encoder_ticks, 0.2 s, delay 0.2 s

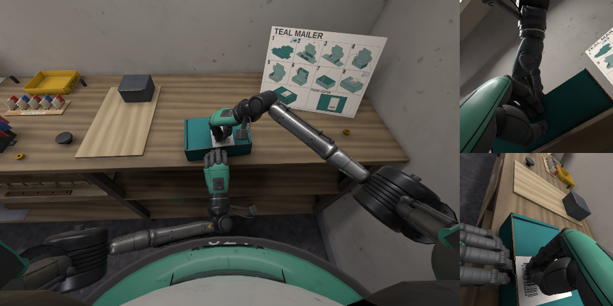R joints 38 22 -50 88 59 -59 -27, 480 25 943, 5 9 -99, 38 92 10, 0, tips 13 43 122, 22 49 125, 3 50 125, -12 51 121, -28 71 109. L joints 21 18 -85 74 -89 -86 123, 433 19 901, 95 4 -31, -31 -1 -95, 12, tips 15 -33 124, 21 -60 125, 4 -60 125, -12 -61 122, -28 -64 109. Torso joints 389. Base. Head -1 55. Camera 78 -2 1437, 57 -1 -82, -2 -100 0
2480,2300,1481,3052,2717,1381,1745,0,13,43,122,22,49,125,3,50,125,-12,51,121,-28,71,109,2291,2248,1083,2890,1037,1071,3444,12,15,-33,124,21,-60,125,4,-60,125,-12,-61,122,-28,-64,109,389,0,0,2048,2035,2670

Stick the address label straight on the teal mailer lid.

2458,2320,1478,3095,2705,1378,1767,0,13,43,122,22,49,126,4,50,126,-12,51,121,-28,71,109,2291,2248,1084,2889,1038,1072,3445,13,15,-33,124,21,-61,125,4,-62,126,-12,-61,122,-28,-63,109,389,0,0,2048,2035,2670
